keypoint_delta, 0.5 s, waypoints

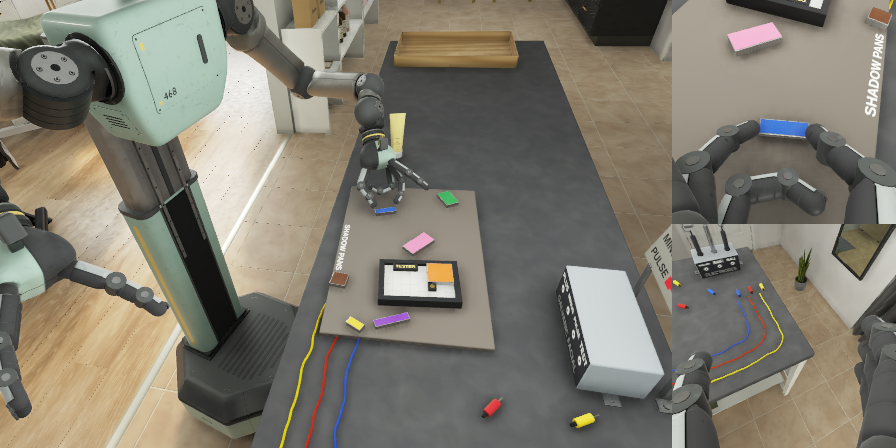R -280 368 252, 63 56 -54, -58 -13 -80, 126, tips 0 -75 145, 23 74 147, 0 74 147, -23 74 147. L 74 665 848, 11 64 -76, -99 0 -14, 40, tips 0 28 145, 23 -104 128, 0 -29 147, -23 22 98. Base. Camera 1634, -5 66 75, 100 7 0

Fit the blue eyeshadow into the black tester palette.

R500500500500500500500500500i500500500m500500500r500500500 L500510493504500501495499500t500500500i500500500m500500501r500500500 B500500500
